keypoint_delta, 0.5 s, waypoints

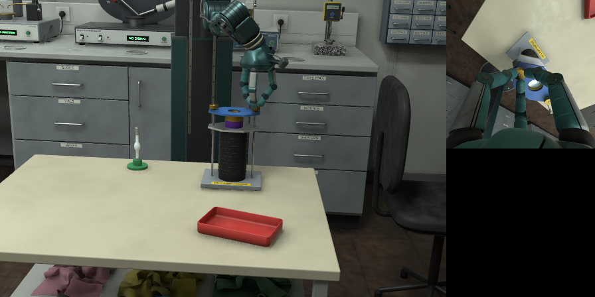R 101 357 1591, -1 100 0, -97 -1 -25, 15, tips 0 -15 153, 14 8 153, -13 8 153. Base. Camera 602, 1 30 95, 100 -3 0

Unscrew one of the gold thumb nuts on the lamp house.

R500504502490500461510500541t500500500m500500499
